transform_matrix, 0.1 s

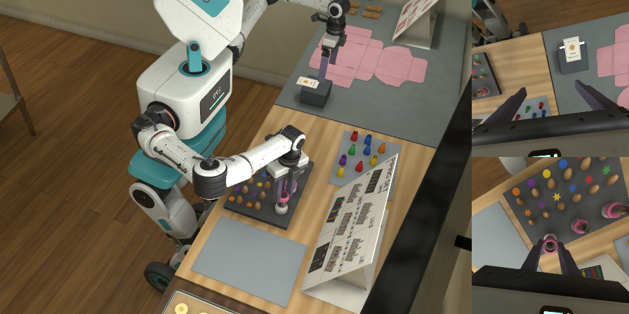R 443 -95 92, 0 0 -100, 53 85 0, 39. L 390 459 233, 0 0 -100, 0 100 0, 128. Base. Camera 698 -1017 1223, -30 64 -71, 90 44 2
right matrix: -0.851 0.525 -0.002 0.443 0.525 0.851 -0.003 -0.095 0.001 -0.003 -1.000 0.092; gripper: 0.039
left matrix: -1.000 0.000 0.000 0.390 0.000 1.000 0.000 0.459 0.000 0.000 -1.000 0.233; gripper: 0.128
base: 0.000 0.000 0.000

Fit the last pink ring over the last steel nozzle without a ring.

right matrix: -0.803 0.597 -0.003 0.443 0.597 0.803 -0.003 -0.095 0.000 -0.004 -1.000 0.074; gripper: 0.000
